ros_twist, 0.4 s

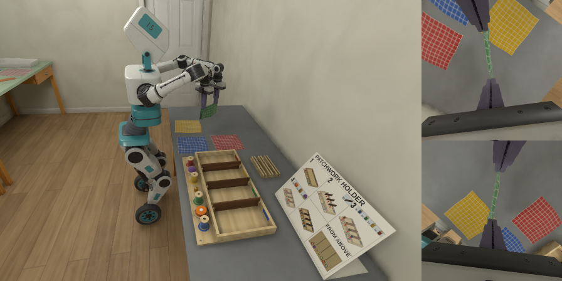R 438 -65 167, 0 0 -100, 56 -83 0, 2. L 562 19 166, 0 0 -100, -56 83 0, 2. Base. Camera 6 -1448 803, 29 79 -53, 95 -30 7

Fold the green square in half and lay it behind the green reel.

right_twist: {linear: {x: -0.007, y: 0.004, z: 0.002}, angular: {x: 0.00, y: -0.01, z: -0.06}}
right_gripper: {position: 0.005}
left_twist: {linear: {x: -0.003, y: -0.003, z: 0.002}, angular: {x: 0.00, y: 0.00, z: -0.05}}
left_gripper: {position: 0.000}
cmd_vel: {linear: {x: 0.000, y: 0.000}, angular: {z: 0.000}}
